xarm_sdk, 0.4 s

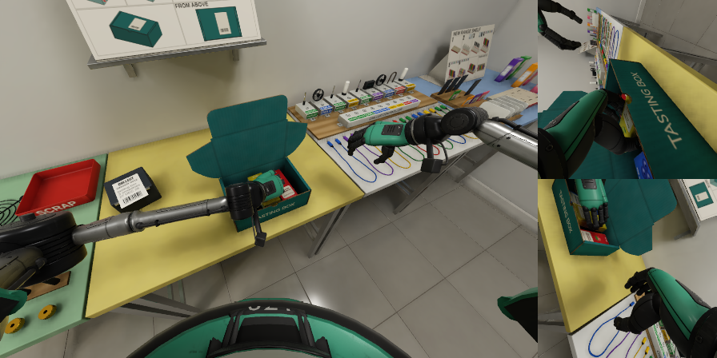R 499 -286 1012, 30 -8 -95, 48 88 8, 60, tips 15 10 124, 21 85 126, 4 84 125, -13 84 122, -27 87 109. L 448 11 906, 56 26 -78, -42 91 1, 51, tips 16 -12 124, 21 -78 125, 5 -78 125, -13 -72 122, -28 -74 109. Base. Head 0 48. Camera 96 -1 1392, 64 0 -77, 0 -100 0
right.set_servo_cartesian([498.9, -286.2, 1012.1, 175.1, 17.5, 149.9])
right.set_gripper_position(527)
right.move_thumb(14.6, 9.8, 124.5)
right.move_index(20.9, 84.5, 125.8)
right.move_middle(3.7, 84.1, 125.5)
right.move_ring(-12.7, 84.4, 121.9)
right.move_little(-27.1, 86.5, 109.4)
left.set_servo_cartesian([448.0, 11.5, 905.7, 179.6, 38.5, -155.7])
left.set_gripper_position(455)
left.move_thumb(16.3, -11.6, 124.4)
left.move_index(20.9, -78.0, 125.2)
left.move_middle(4.5, -77.9, 124.8)
left.move_ring(-12.7, -72.2, 122.0)
left.move_little(-27.7, -73.9, 109.3)
base.move(0.0, 0.0, 0.0)
head.move(-0.1, 48.1)

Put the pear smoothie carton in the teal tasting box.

right.set_servo_cartesian([498.6, -285.7, 1012.5, 175.2, 17.5, 149.9])
right.set_gripper_position(531)
right.move_thumb(14.7, 9.5, 124.5)
right.move_index(20.8, 84.7, 125.8)
right.move_middle(3.8, 84.8, 125.5)
right.move_ring(-12.7, 83.9, 121.9)
right.move_little(-27.0, 86.0, 109.5)
left.set_servo_cartesian([436.1, 36.3, 906.6, 179.6, 38.5, -155.7])
left.set_gripper_position(325)
left.move_thumb(14.1, -25.5, 123.4)
left.move_index(20.5, -70.4, 124.5)
left.move_middle(3.9, -73.2, 124.1)
left.move_ring(-12.6, -70.5, 121.6)
left.move_little(-27.8, -74.4, 109.3)
base.move(0.0, 0.1, 0.0)
